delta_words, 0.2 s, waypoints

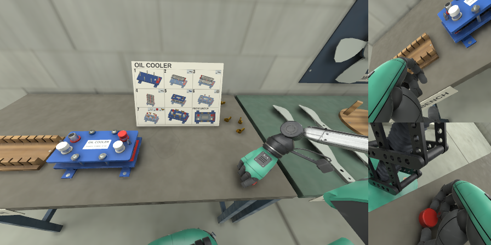R 250 452 180, 0 100 1, -85 1 -53, 20, tips 16 19 106, 18 64 107, 6 43 74, -10 40 66, -21 39 59. L -511 319 29, 0 100 0, 9 0 -100, 27, tips 16 -18 107, 16 -76 108, 7 -43 74, -10 -40 66, -22 -39 60. Base. Head -15 36. Camera 1297, 2 68 73, 100 -3 0

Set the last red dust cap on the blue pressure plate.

R right 1 down 1 tipaway 0 close 1t500500500i500497501m500500500r500500499l500500500 L right 0 open 1t500500500i500500500m500500499r500500500l500500500 B500500500
